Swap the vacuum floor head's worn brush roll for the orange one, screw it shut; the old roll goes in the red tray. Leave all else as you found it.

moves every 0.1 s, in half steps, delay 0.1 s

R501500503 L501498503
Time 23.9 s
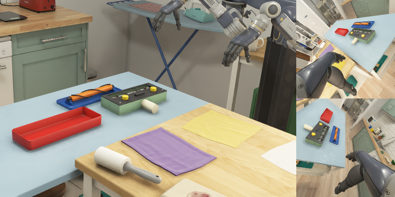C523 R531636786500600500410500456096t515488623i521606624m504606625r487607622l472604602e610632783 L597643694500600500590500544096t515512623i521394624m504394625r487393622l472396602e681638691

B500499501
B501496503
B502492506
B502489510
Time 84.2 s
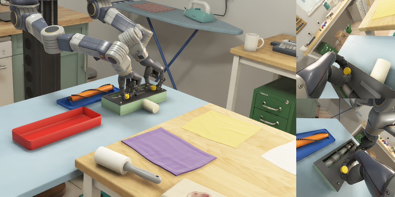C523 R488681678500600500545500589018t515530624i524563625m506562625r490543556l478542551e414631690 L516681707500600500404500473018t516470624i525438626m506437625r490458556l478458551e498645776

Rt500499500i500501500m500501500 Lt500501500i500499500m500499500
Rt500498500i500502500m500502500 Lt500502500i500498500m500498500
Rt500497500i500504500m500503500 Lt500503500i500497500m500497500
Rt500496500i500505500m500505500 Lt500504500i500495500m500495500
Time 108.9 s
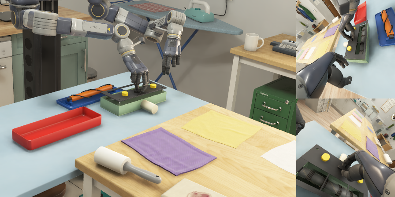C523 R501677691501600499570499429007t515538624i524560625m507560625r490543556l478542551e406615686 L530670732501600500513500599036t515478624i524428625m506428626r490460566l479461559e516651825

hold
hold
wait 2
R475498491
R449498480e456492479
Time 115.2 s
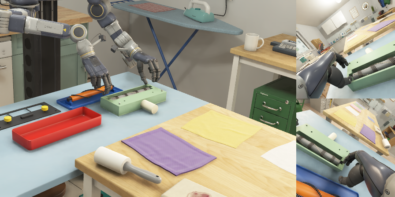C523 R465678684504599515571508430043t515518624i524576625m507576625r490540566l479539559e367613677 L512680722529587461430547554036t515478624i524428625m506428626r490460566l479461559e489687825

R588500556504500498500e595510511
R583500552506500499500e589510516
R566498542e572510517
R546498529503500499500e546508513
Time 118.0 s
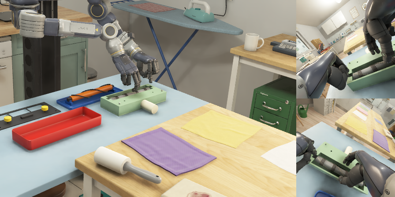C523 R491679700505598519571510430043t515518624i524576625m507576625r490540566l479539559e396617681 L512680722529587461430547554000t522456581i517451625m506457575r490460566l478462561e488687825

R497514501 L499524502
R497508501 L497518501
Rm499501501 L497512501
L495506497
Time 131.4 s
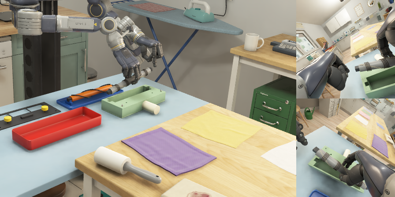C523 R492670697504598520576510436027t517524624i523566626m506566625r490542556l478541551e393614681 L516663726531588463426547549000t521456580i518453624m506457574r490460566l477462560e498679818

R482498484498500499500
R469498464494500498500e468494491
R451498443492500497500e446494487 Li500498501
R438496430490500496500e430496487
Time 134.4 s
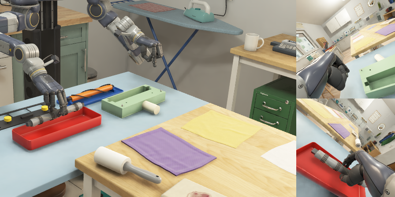C523 R430678621514598485575479437027t515524624i524566626m507566625r490543556l478541551e336628685 L516662726532587463426547549000t521456580i518452625m506457574r490460566l477462560e498679818

hold
R502516504500498500500t502522494m499490496
R505534503
R507544504500498500500e508524498
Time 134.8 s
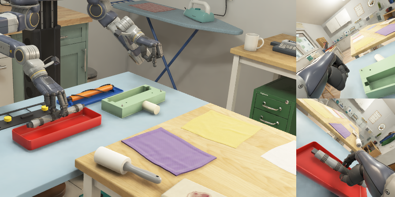C523 R431680621515598485575479438027t515524624i524566626m506566625r490543556l478541551e336629684 L516662726532587463426547549000t521456580i518452625m506457574r490460566l477462560e498679818

R505544503500496500500e508522498
R503534502
R501522503
R501508503
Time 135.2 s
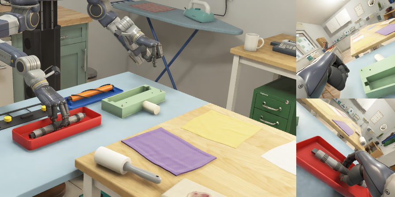C523 R432689621515598486576479439027t515524624i523566626m506566625r490543556l478541551e337634684 L516663726532587463426547549000t521456580i518452625m506457574r490460566l477462560e498679818

hold
hold
R500498504t502517496i499492498m500493498
Rt501506499i500497499m500497499
Rt500499500i500501500m500501500
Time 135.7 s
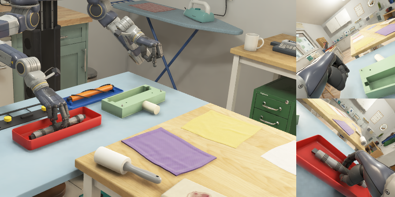C523 R432690621515598486576479439027t515524624i523566626m506566625r490543556l478541551e338635684 L516662726532587463426547549000t521456580i518452625m506457574r490460566l477462560e498679818

Rt500498500i500502500m500502500
Rt500497500i500503500m500504500
Rt500497500i500504500m500504500
Rt500494500i500509500m500508500r500498503l500500503
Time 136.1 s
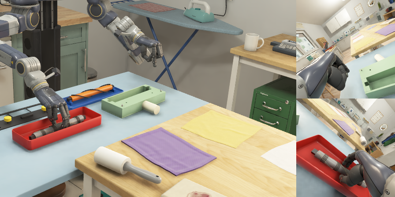C523 R432690621515598486576479439033t516521625i524569626m506569625r490543556l478541551e338635684 L516662726532587463426547549000t521456580i518452625m506457574r490460566l477462560e498679818

R499498502m500507500r500497504l500499503
Rt500497500r500498507l501498506
Rl500499504
Rr500500504l500500503
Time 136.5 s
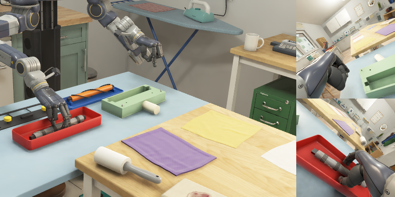C523 R432690621515598486576479439046t515516625i524577626m506577625r490540562l479540555e338635684 L516662726532587463426547549000t521456580i518452625m506457574r490460566l477462560e498679818

Rl500500502
Rr500500502
R501496503r500500502
R501492503l500500501
R501474503
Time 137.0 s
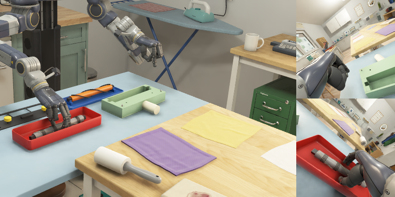C523 R432690621515598486576479439046t515516625i524577626m506577625r490540566l478540558e338635684 L516662726532587463426547549000t521456580i518452625m506457574r490460566l477462560e498679818

R500454504
R499440509l501500501e499466497
R501436517499500502500e499456497
R508436536501502503500
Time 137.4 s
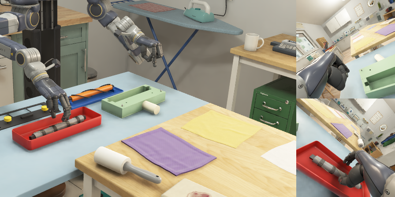C523 R432680622515598486576479439046t515516625i524577626m506577625r490540566l479540559e337631684 L516662726532587463426547549000t521456580i518452625m506457574r490460566l477462560e497679818

R512442555504502505500
R517458575506502506500
R520480588507502507500e503458502
R522492597509502508500l500499500e510462499
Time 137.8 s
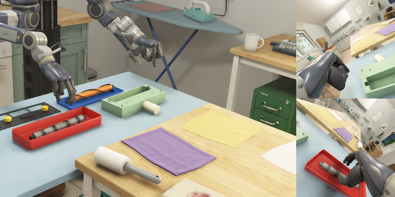C523 R435670635511599488576484437046t515516625i524577626m506577625r490540566l479540559e336621685 L516662726532587463426547549000t521456580i518452625m506457574r490460566l477462560e498679818

R524496600509502508500e517468496
R523498602507502507500e522470495
R521500601507502507500e525494490
R521498601509502508500e531510484
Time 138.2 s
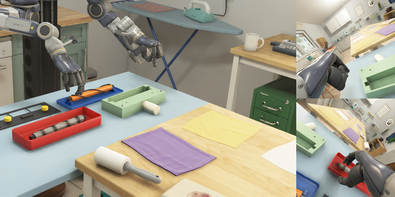C523 R440669656505600494576492435046t515516625i524577626m506577625r490540566l479539559e338613685 L516662726532587463426547549000t521456580i518452625m506457574r490460566l477462560e498679818

R524498600509502508500e540504482
R524498600509500508500e551514480
R522500599509502508500e558514480
R522508599509502508500e566500482 L499498502
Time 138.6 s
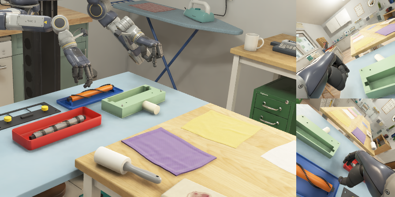C523 R445669678499600500575501434046t515516625i524577626m506577625r490540566l479539559e346615681 L516662726532587463426547549000t521456580i518452625m506457574r490460566l477462560e498679818

R522516597507502507500e571492486
R517536584506502506500
R514552568506500506500
R509550549504500505500
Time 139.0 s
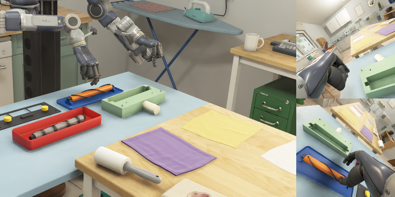C523 R449675698494600505574508433046t515516625i524577626m506577625r490540566l479539559e360615678 L516662726532587463426547549000t521456580i518452625m506457574r490460566l477462560e498679818

R506536532
R501520517502500501500
hold
hold
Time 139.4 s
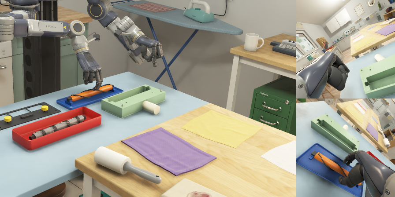C523 R450682703492599507573511433046t515516625i524577626m506577625r490540566l479539559e367619676 L516662726532587463426547549000t521456580i518452625m506457574r490460566l477462560e498679818

hold
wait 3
R497500501
hold
hold
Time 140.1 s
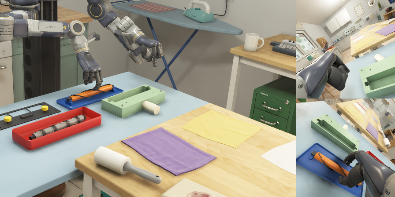C523 R450682703492599507573511433046t515516625i524577626m506577625r490540566l479539559e367620676 L516662726532587463426547549000t521456580i518452625m506457574r490460566l477462560e498679818

hold
R499516502t500505500i500494500m500495500
R501530503e506510499
R501532503t500505500i500494500m500495500
R499524502t500505500i500494500m500495500
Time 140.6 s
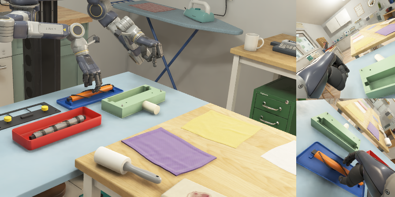C523 R450686703492599507574511433039t515519625i524573626m506574625r490540566l479539559e367621676 L516663726532587463426547549000t521456580i518452625m506457574r490460566l477462560e498679817

R499514502t500504500i500494500m500495500
Rt499504500i500499500m500495500
Rt499505500m500495500
Rt500504499i500496499m500499500
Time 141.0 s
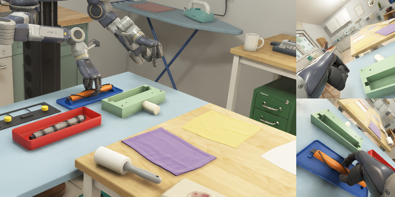C523 R450689703492599507574511433030t515523625i524569626m506568625r490540566l479539559e368623676 L516662726532587463426547549000t521456580i518452625m506457574r490460566l477462560e498679817

Rt501512497i499491498m500495498r500500498l500501498
R499498502t502519494i499487497m500491496r500500497l501500497
R499494502t502521494m500490496
R499488502t502522494i498487497m499489496r500500497l501500497
R499478502r500500497
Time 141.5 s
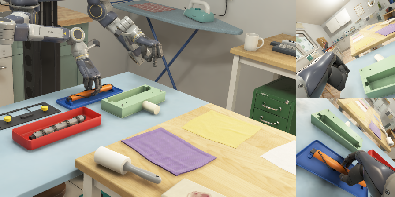C523 R450689703492599507573511433027t515525624i524567626m507567625r490540564l479539557e368623676 L516663726531587463426547549000t521456580i518452625m506457574r490460566l477462560e498679817

R499466502l500500498
R499450502m500490497r500500497l500500498
R499442502e498470503
R499462502r499500497l500501498e501478503
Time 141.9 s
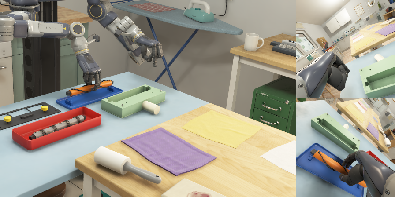C523 R450682703492599507573510433026t515525624i523566626m506567625r491540561l479539554e367619677 L516662726532587463426547549000t521456580i518452625m506457574r490460566l477462560e498679817

R499486502e502492501
Re500498500
Rr500501499l500501499
hold
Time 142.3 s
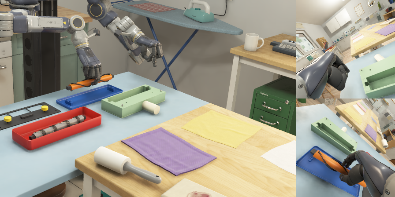C523 R450677703492599507574511433026t515525624i523566626m506567625r490540558l479540552e367616677 L516662726532587463426547549000t521456580i518452625m506457574r490460566l477462560e498679818

R502494501 L499498502500502500500
R514478500499500494500r500501499l500501499 L499500502498512499500
R531462496498500489500 L499502502500522500500
R554462494496500483500 L497506501500534500500
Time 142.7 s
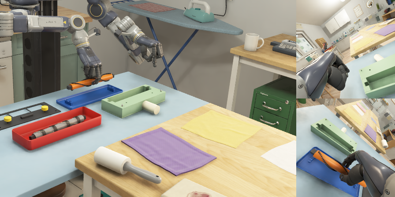C523 R452675703494600507574509433026t515525624i523566626m506567625r490541557l478541552e367616677 L516663726530587462428547551000t521456580i518452625m506457574r490460566l477462560e497679819

R572472491496500476500m499490496r500501499e533508500 L498506499500542500500
R587486486495500471500e540520500 L498508499500544500500
R596496483493500467500e545532500 L498506499500542500500
R598506484493500467500e545540500 L498504499499532502500
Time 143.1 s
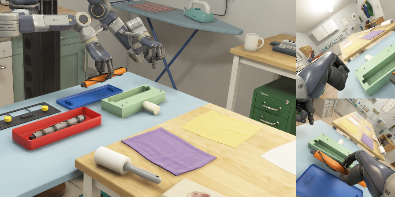C523 R468669700510599504574495433026t515525624i523566626m506567625r490542556l478542551e374617677 L515664725519588456446547570000t521456580i518452625m506457574r490460566l477462560e497680829

R592512485494500468500e547548504 L499502502499522502500
R571516488494500475500e534542503 L499498502498512499500
R546518494496500483500
R523510498499500490500
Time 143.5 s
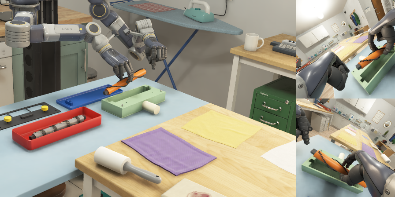C523 R488672696531595500571477434026t515525624i523566626m506567625r490542556l478542551e383626677 L515665725510587452459547578000t521456580i518452625m506457574r490460566l477462560e498679833

hold
R497500501
hold
L497500501
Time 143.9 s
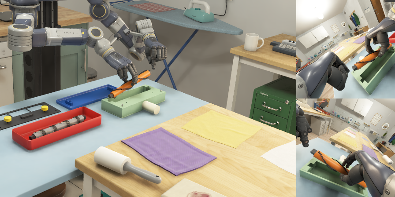C523 R491673696535594499570473434026t515525624i523566626m506566625r490542556l478542551e384629677 L515665725510587452459547578000t521456580i518452625m506457574r490460566l477462560e498679833

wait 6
L497500501
hold
hold
hold
R499502502502498504500 L496498502
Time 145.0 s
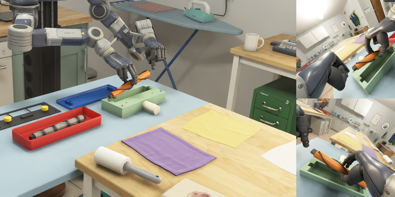C523 R491673696535594499570473434026t515525624i523566626m506567625r490542556l478542551e384629677 L515665725510587452459547578000t521456580i518452625m506457574r490460566l477462560e498679833

R500506500506498506500
R500508500 L498500503500498500500
R499508502 L498500503500496500500
R496506502 L494500501500494500500
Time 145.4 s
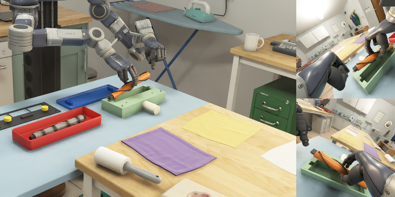C523 R491675696532595502571477434026t515525624i523566626m506567625r490542556l478542551e385629677 L515665725511587452458547578000t521456580i518452625m506457574r490460566l477462560e497680833

R496504502 L496502500500492500500
R496502502 L496504500500490500500e497500493
R495500504 L494504498500488500500
R492498505501498503500 L492504497500484500500
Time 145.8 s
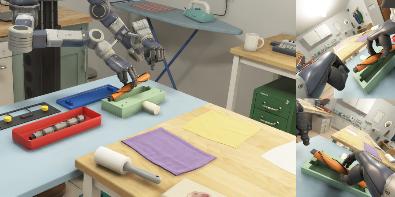C523 R491676696532595502571477434026t515525624i523566626m506567625r490542556l478542551e385630678 L514666725514587453453547575000t521456580i518452625m506457574r490460566l477462560e497680832

R493500503503498507500 L493506496500482500500
R498500499510496514500 L493506496500480500500
R505504496519494522500e518476502 L492506497500478500500
R508504495523494527500 L490508496500476500500
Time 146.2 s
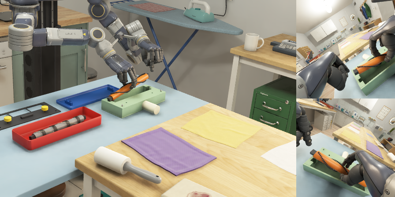C523 R490677697525597508574486435026t515525624i523566626m506567625r490542556l478542551e385628678 L513667724520587456443547567000t521456580i518452625m506457574r490460566l477462560e495682828

R508502495522494526500 L492510495500476500500
R505506496518494521500 L491510492500476500500
R504508498511496512500 L489510491500478500500
R500512500506498506500 L488510490501482498500
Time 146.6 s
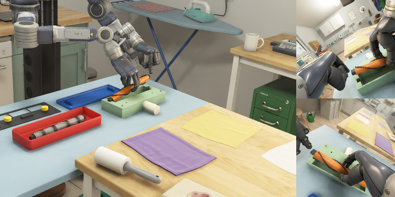C523 R492679696507597523578509438026t515525624i523566626m506567625r490542556l478542551e390625679 L512670723527587460432547556000t521456580i518452625m506457574r490460566l477462560e492684822

R499514502e506504502 L488510493501486498500
R499516502e504500500 L488510493500488500500
R500512500e502506501 L490510494500490500500
L495506497
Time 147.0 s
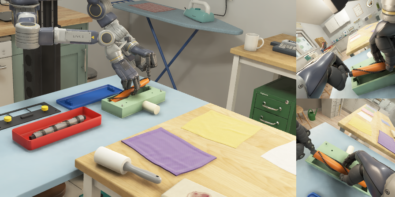C523 R492682696505597525578511438026t515525624i523566626m506567625r490542556l478542551e391626679 L510672721531587463426547548000t521456580i518452625m506457574r490460566l477462560e491685816

R497500501
hold
R499500502 L499498502
hold
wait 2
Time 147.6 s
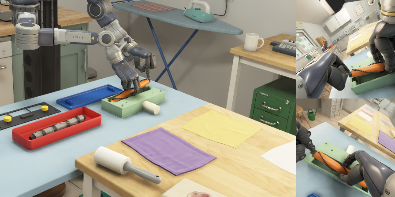C523 R492682696506597525578511438026t515525624i523566626m506566625r490542556l478542551e391627679 L510673720532587464426547548000t521456580i518452625m506457574r490460566l477462560e490685815

hold
hold
L500500500
hold
hold
L499498502
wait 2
L497504501
L496508500
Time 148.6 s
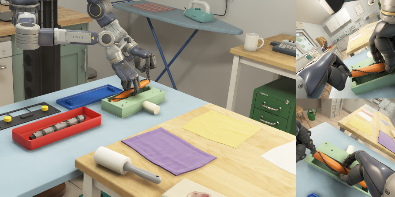C523 R492682696506597525578511438026t515525624i523566626m506566625r490542556l478542551e391627679 L510673720532587464426547548000t521456580i518452625m506457574r490460566l477462560e490685815

L497508498
L497506498
L495504497
L493500496
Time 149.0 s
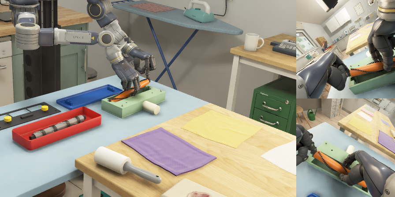C523 R492682696506597525578511438026t515525624i523566626m506566625r490542556l478542551e391627679 L509675719532587464426547548000t521456580i518452625m506457574r490460566l477462560e490685815

hold
L496500500i499500500
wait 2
Rt503517496i499491497m500493497r500501500 Li500501500
R499498502t501506499i500497499m500498499
